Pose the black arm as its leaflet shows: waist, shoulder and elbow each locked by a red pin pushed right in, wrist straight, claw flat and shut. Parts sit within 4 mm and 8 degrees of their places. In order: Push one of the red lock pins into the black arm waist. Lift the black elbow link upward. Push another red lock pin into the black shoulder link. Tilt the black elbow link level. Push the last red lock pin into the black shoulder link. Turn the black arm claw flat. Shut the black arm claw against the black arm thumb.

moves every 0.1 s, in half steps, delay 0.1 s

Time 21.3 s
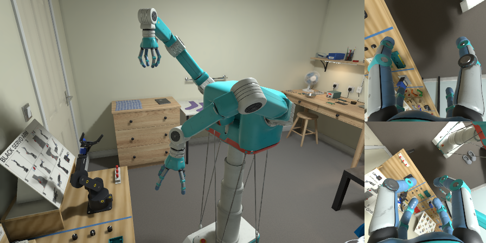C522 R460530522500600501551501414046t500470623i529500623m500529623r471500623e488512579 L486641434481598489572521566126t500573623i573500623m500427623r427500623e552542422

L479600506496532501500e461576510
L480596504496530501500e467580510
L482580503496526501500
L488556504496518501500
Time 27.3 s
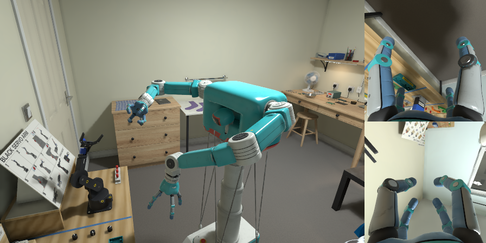C522 R443591482487515402574436481046t500470623i529500623m500529623r471500623e459581607 L480668435478597490588524541126t500573623i573500623m500427623r427500623e552586413

R503670528565512513500e501540490
R511662535567506514500e500536481
R517652544567502514500e500530481
R524640550566496511500e501530479
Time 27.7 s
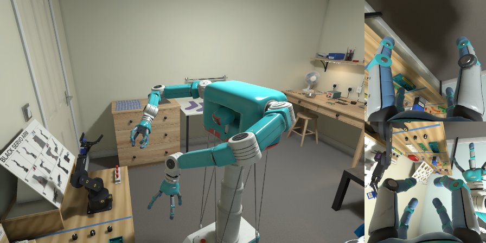C522 R444628490478557421578461450046t500470623i529500623m500529623r471500623e459589604 L480668435478597490588524541126t500573623i573500623m500427623r427500623e552586413

R528624556564492511500e502530482
R532610561560488509500e503530484
R534592562554486507500e503526484
R532578561551486504500e503524484
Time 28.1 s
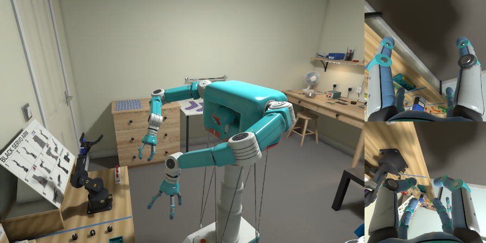C522 R450653503478584451584491446046t500470623i529500623m500529623r471500623e460595600 L480668435478597490588524541126t500573623i573500623m500427623r427500623e552586413

R531566559547486503500e503522484
R529552554541486503500e504520487
R528542549535486501500e504518489
R524532542530488499500e503514491
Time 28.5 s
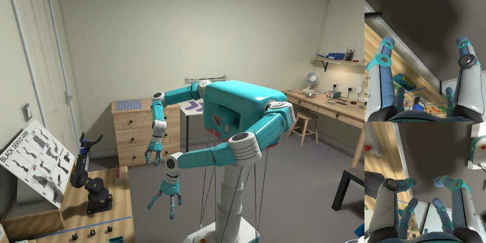C522 R456667515479595477589509455046t500470623i529500623m500529623r471500623e461599598 L480668435478597490588524541126t500573623i573500623m500427623r427500623e552586413

R520524534525490500500e503512492
R515516526519492500500e503510492
R510510520513494500500
R506504513506496500500
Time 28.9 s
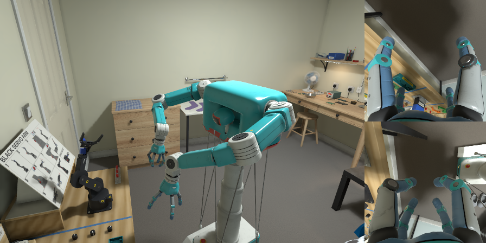C522 R459671521480598490592515463046t500470623i529500623m500529623r471500623e461601597 L480668435478597490588524541126t500573623i573500623m500427623r427500623e552586413

hold
hold
hold
hold
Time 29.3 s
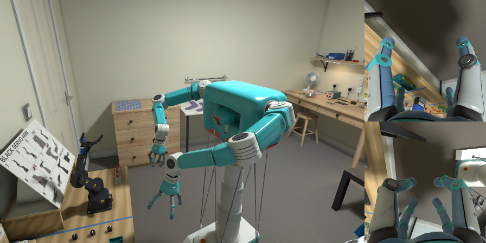C522 R459672522480598491592515464046t500470623i529500623m500529623r471500623e461601597 L480668435478597490588524541126t500573623i573500623m500427623r427500623e552586413

R503496499 B501499500
B507499498
L503498499 B518499494
B531499493
